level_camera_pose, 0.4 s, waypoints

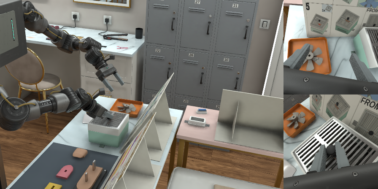R -122 794 1390, 59 64 49, 64 0 -77, 21. L -101 749 1631, 64 67 -39, -52 0 -85, 90. Camera 917, 2 44 90, 100 -5 0
R469699598559564549564500423021 L475687658564567461448500415090

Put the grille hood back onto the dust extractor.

R469699597559565548563500423038 L475687658564567462449500414090
